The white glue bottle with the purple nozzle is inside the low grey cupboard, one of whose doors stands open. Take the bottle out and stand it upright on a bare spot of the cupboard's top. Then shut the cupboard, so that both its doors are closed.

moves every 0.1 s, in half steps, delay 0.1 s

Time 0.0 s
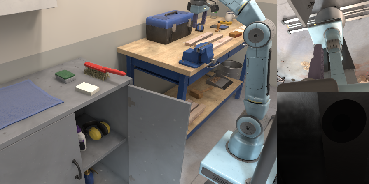C529 R565566524501600501565499576072e618560481

hold
B500503500
B500511500
B500521500
B500532499
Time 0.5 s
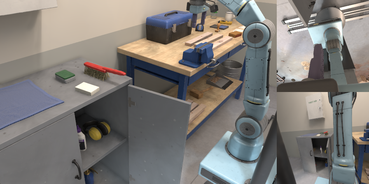C529 R562566520501600501565499576072e615560477

B500541499
B500549499
B500555500
B499560499
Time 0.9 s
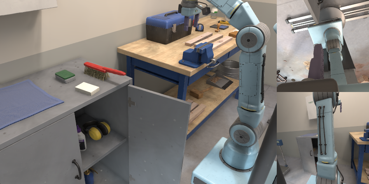C529 R549566505501600501565499576072e602560462

B499563499
B500564499
B500563499
B500561499
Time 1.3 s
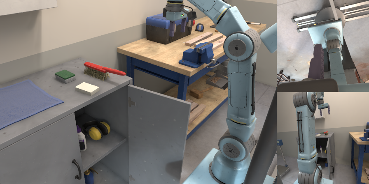C529 R529566481501600501566499575072e583560440

B499557500
B499551500
B500543499
B500535499
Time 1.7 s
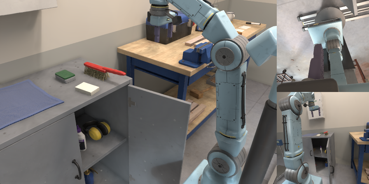C529 R516566466501600501566499575072e569560423

B500525500
B500514500
hold
hold
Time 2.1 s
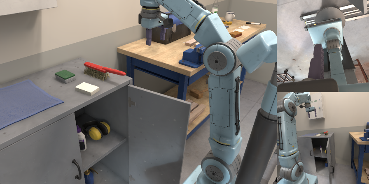C529 R511566461501600501566499575072e564560417

R491518504500498500484 B500500500
R477538506497496501500
R460562511497494501500
R451580515502494501500
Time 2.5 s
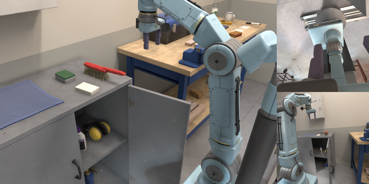C529 R505576463500600500563500577056e563560418

R444590515503494504500
R444594515503494504500
R446596516504492505500
R447592515507492508500
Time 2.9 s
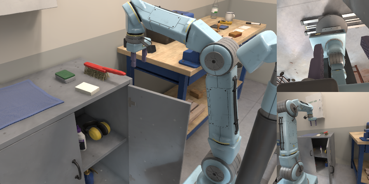C529 R494595466498600501559500580056e560560419

R449594516508494511500
R449596516510494512500
R449596516510494515500
R449598516511494517500
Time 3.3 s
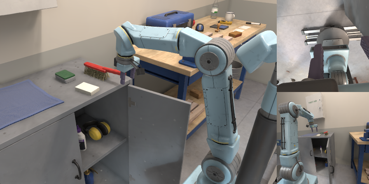C529 R483616469489599507555500583056e557561421

R452596517513494518500
R453596516514494521500
R452598517515496524500
R452596517516496525500
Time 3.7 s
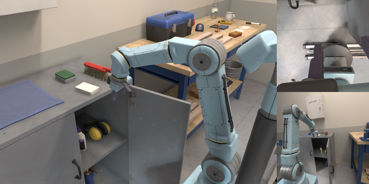C529 R472637472473595516552501585056e552563424

R454598518518496526500
R456598519519496528500
R454598523518496530500
R452594526515496526500
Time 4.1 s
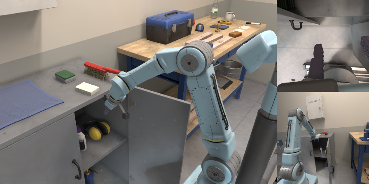C529 R460661477452583527549500587056e542567430

R452592531515496524500
R448590533515496524500
R446590537513498523500
R445590539512498520500
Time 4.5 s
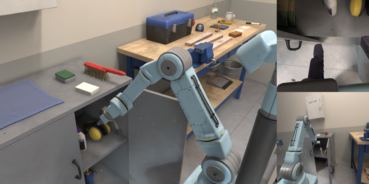C529 R450679484439573532548501588056e527579442

R443586538514498521500
R443582538515500524500
R448576533513500523500
R455570528512500520500
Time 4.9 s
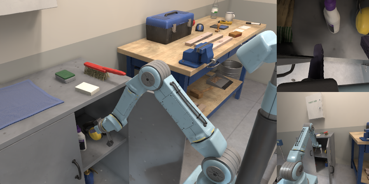C529 R437699492427557539547500588056e512597453

R469548520508500515500
R477532513506498510500
R489514508
R497506501502500501500
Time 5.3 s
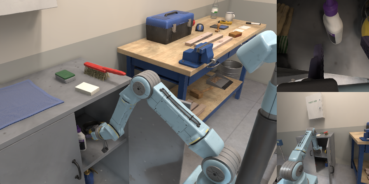C529 R433705495424551540546500589056e507607458

R500498500
hold
R497500501
R486504506
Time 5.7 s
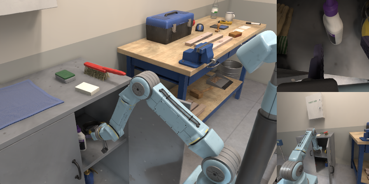C529 R433704495424551540547500588056e507607457

R472506514
R455510526
R442512532
R442514532
